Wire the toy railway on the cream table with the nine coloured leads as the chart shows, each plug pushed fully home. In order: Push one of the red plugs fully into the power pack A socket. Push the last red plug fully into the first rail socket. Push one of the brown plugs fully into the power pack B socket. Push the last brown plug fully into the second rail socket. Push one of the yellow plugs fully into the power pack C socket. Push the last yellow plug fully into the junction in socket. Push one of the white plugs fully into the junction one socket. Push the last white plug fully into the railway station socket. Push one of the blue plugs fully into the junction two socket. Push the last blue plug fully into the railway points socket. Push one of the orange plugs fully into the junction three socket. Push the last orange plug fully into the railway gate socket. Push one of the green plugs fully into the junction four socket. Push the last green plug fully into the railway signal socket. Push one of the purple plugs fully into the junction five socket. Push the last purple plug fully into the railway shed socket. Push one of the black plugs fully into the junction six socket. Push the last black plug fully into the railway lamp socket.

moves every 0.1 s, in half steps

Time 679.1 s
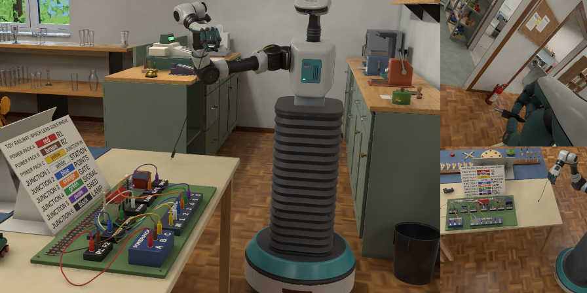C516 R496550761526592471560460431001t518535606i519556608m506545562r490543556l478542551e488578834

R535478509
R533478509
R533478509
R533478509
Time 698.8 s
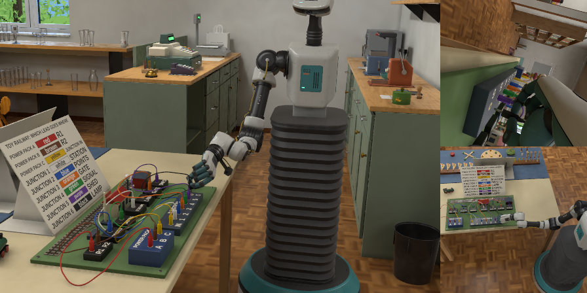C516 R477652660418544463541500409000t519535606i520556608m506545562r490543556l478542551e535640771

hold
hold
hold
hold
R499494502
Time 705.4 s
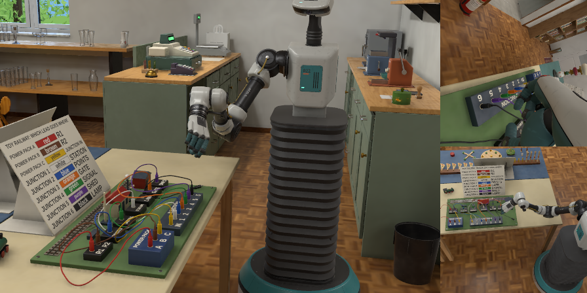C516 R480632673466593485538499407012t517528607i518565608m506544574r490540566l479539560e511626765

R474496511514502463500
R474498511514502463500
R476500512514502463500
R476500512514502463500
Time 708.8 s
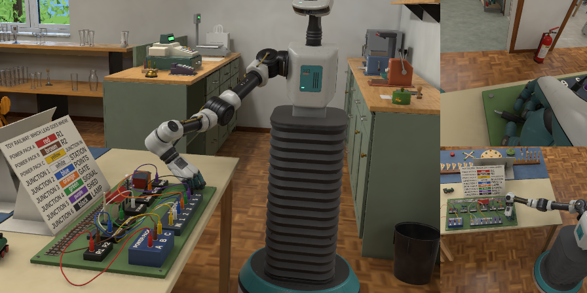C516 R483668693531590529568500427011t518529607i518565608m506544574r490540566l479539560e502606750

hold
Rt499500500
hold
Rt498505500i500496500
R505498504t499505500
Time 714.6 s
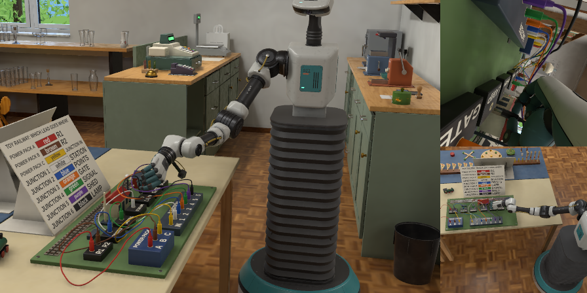C516 R436653653419545463541500409000t518535606i519556608m507545562r490543556l478542551e512620756

hold
R502494501
hold
R502494501
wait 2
R505496504
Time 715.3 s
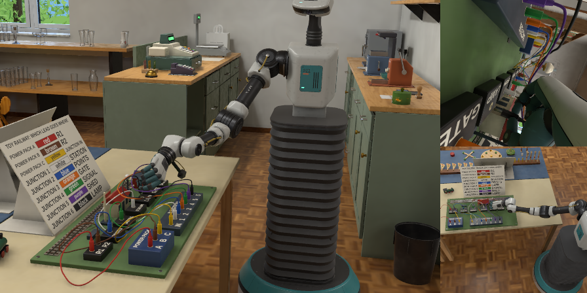C516 R436653653419545463541500409000t518535606i519556608m507545562r490543556l478542551e512620755

R507498505
R507500505
R506500502
R504502501
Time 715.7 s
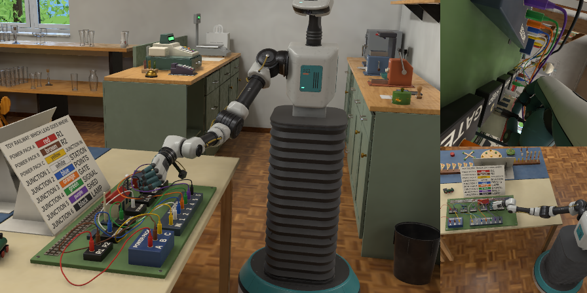C516 R436654653419545463541500409000t518535606i519556608m507545562r490543556l478542551e512621756

R504502501
hold
hold
R505500504
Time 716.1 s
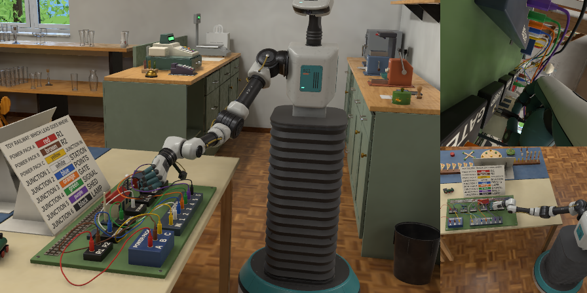C516 R436655653419545463541500409000t518535606i519556608m507545562r490543556l478542551e513620755

R506502507
R508502507
R509500505t501508496i501492496
R507502505t501510495i502490494
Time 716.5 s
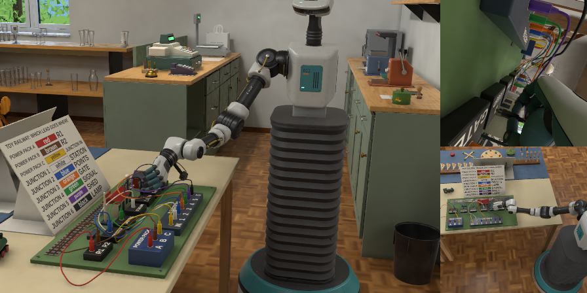C516 R437655654419545463541500409000t518535606i518556608m507545562r490543556l478542551e513622757

R503504503t502512494i503489493
R503508503t502513493i503487492
R503508503t503515492i503485491
Rt503516491i503484489
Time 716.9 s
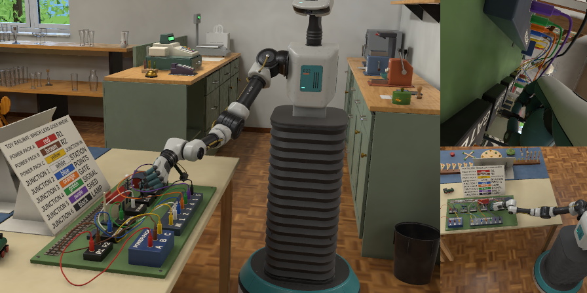C516 R437656654419545463541500409000t518536606i518556608m507545562r490543556l478542551e513622756

R503504503
hold
hold
R503506503
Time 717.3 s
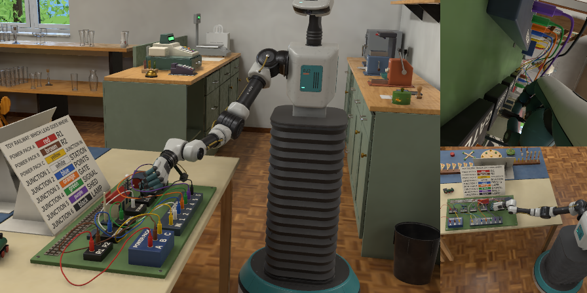C516 R437656654418545463541500409000t518536606i518556608m507545562r490543556l478542551e513622756

R505510504
R505514504
R505516504503502499500
R505518504
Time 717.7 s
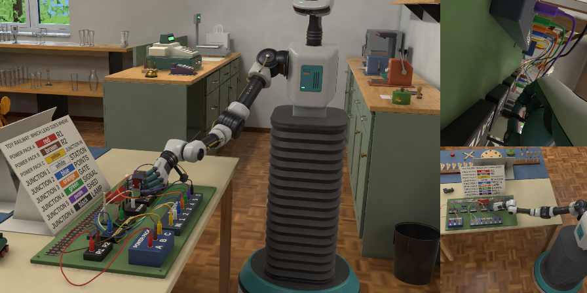C516 R437657654418544463541500409000t518536606i518556608m507545562r490543556l478542551e513621756

R505520504503500499500
R504524506
R504526506
hold
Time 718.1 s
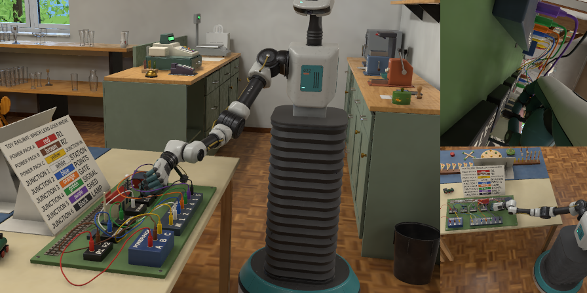C516 R437658654418544463541500409000t517536606i518556608m507545562r490543556l478542551e513621755

hold
hold
R503504503t502508496i502491495
R502492501503500497500t500499500i500499500
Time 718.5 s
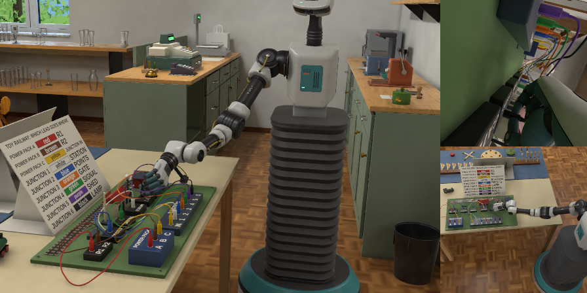C516 R438658654419545463541500409000t517536606i519556608m507545562r490543556l478542551e513621755

R502490501t500498500i500502500
Rt500496501i499504500
Rt500494501i499509500m500499503r500499502l500499501
R506492502t500493501i499509499m500498507r500496504l501497503
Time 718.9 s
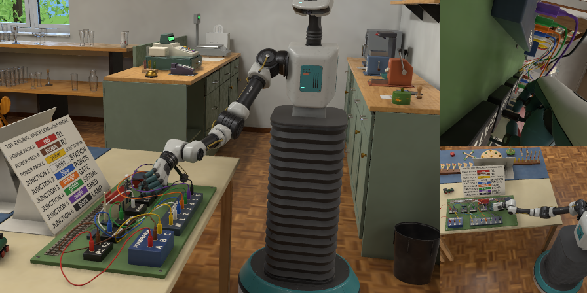C516 R437658654419546464541500409007t517531606i518561608m507545563r490543556l478542551e513621756

R522484509t500497500i499505500m500499508r500499505l500499504
R540474518i500501500m500499507r500499503l500499503
R551462524m500500505r500501504l500501504
R551450524l501499504
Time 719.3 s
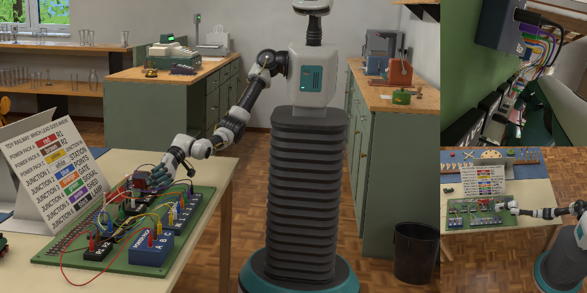C516 R445653657419546464541501409012t517528606i517566608m507543573r490541562l478540556e515627762

R540428520m500500502r500501503l501499504
R528408515r500500502
R515394517501502492500l500500501
R508398523501506481500t500499500i500501500
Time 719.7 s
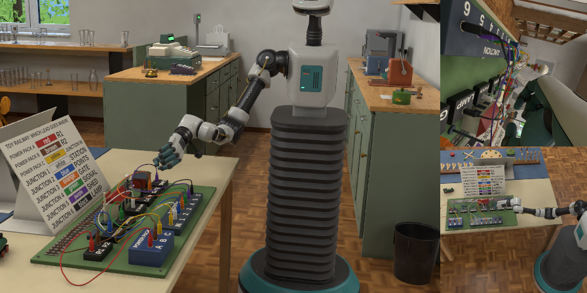C516 R450635661420549465540499408012t517528606i518566608m507543574r490541565l479539559e514629767

R497422529502512473500r500499501
R491450533502514467500t500498500i500502500
R488468532501514464500
R488472532502514462500t500498500
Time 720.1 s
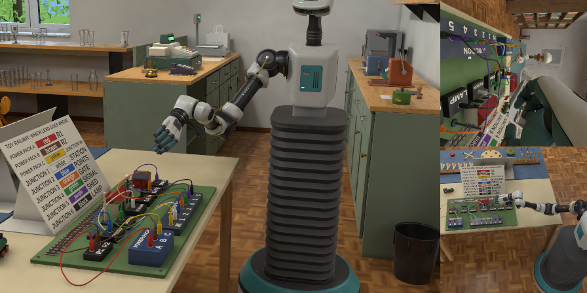C516 R448626667431567472530492405014t517526606i518568608m507543574r490541566l479539559e506625769

R487474534502516462500
R485474533502516462500t500498500i500501500
R486476531501516464500
R486476531501514464500i500502500
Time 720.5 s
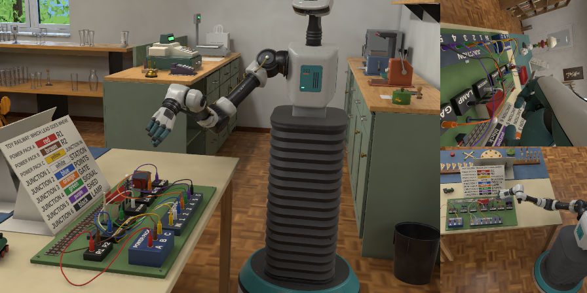C516 R446623674448583480517487402017t517524606i517569608m507543574r490541566l479539559e498619771

R486478531500514461500
R486476531500514461500t499498500i499502500
R486478531502514462500
R486476531502514462500
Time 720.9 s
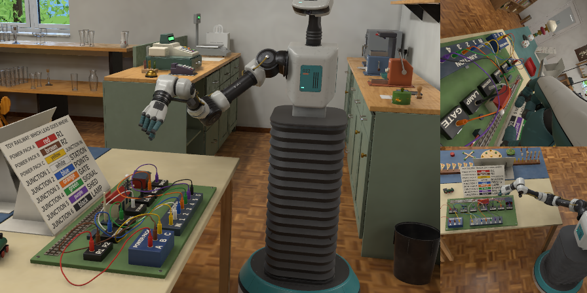C516 R443619680470594484503485401019t516523606i517571608m507543574r490541566l479539559e490611775

R486478531502516462500t500499500i500501500
R486478531501516464500t500499500i500501500
R487480534501514464500t500499500i500501500
R485480533501514464500t500498500i500502500
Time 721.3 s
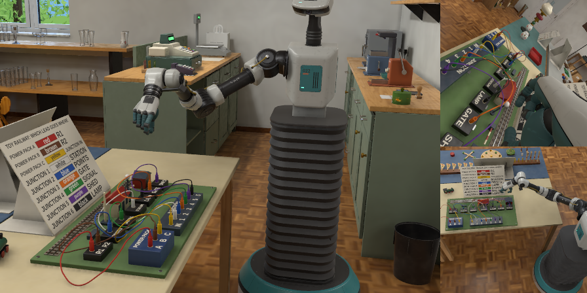C516 R441616686494599487489487402021t516522606i517572608m507543574r490541566l479539559e484604779

R485478533502514462500
R485478533500516461500t500498500i500502500
R484478535499516463500
R486480537501514464500t500499500
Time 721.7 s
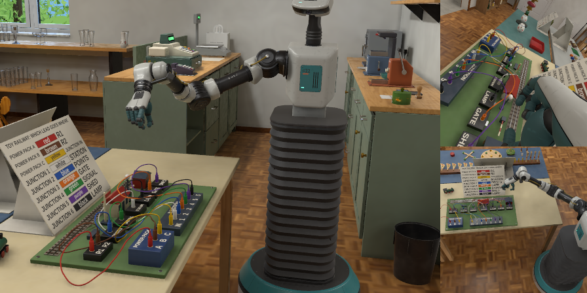C516 R438613693519597487475492404024t517520606i517574608m507543574r490541566l479539559e479597783

R486480535501512464500t500499500
R487482534502512467500i500501500
R490484526501510475500
R495486519500508483500
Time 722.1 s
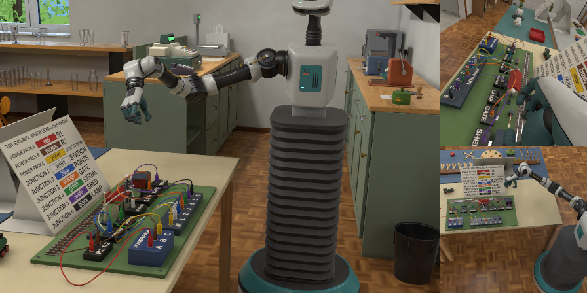C516 R436610698537592486467499406025t517519606i517575608m507543574r490541566l479539559e476592785

R499492513500504489500
hold
hold
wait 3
R504498501
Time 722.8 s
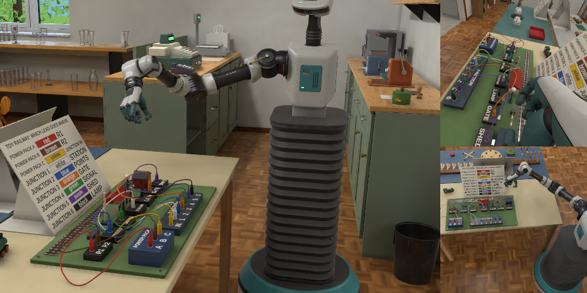C516 R436609699541590485466500406025t517519606i517575608m507543574r490541566l479539559e476591786

hold
hold
hold
R503496503
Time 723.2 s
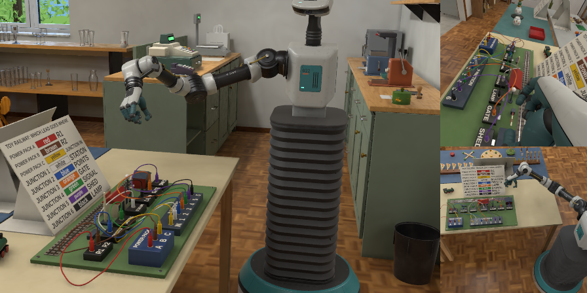C516 R436610699541590485466500406025t517519606i517575608m507543574r490541566l479539559e476591786

hold
hold
hold
hold
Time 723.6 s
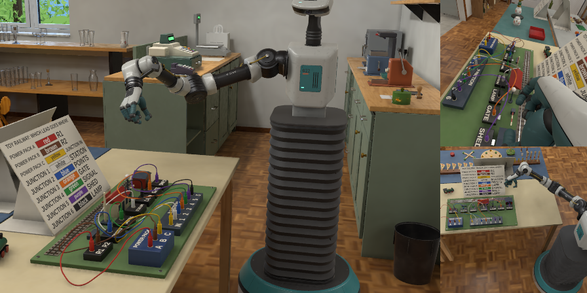C516 R436610699541590485466500406025t517519606i517575608m507543574r490541566l479539559e476591786

done
